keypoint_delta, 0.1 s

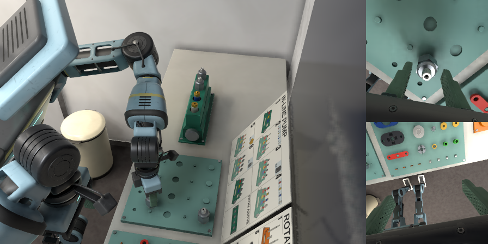R -198 603 346, 0 100 0, -17 0 -99, 110. L -107 930 653, 0 100 0, 34 0 -94, 48. Base. Camera 982, -1 69 72, 100 1 0

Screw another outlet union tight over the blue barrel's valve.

R500501500500501500500501500 L500519502502500498501501498 B500500500
